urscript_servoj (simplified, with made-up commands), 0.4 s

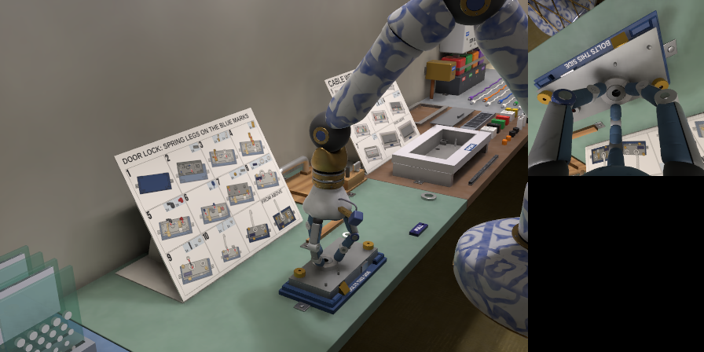R joints -38 34 -28 116 27 36 -32, 462 108 878, 1 1 -100, 91 40 1, 32, tips 0 -24 147, 21 11 146, -21 12 146. Torso joints 550. Base. Camera 136 1042 1426, 41 -84 -36, -90 -43 -2
servoj([-0.6587, 0.5973, -0.4837, 2.0159, 0.4680, 0.6228, -0.5526])
rq_move(198)
set_thumb([0.000, -0.024, 0.147])
set_index([0.021, 0.011, 0.146])
set_middle([-0.021, 0.012, 0.146])
set_torso([0.550])
set_base([0.000, 0.000, 0.0000])

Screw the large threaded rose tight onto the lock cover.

servoj([-0.8202, 0.6874, -0.6893, 2.0139, 0.6940, 0.6814, 0.1522])
rq_move(208)
set_thumb([0.000, -0.020, 0.145])
set_index([0.017, 0.010, 0.145])
set_middle([-0.017, 0.010, 0.144])
set_torso([0.548])
set_base([0.000, 0.000, -0.0002])
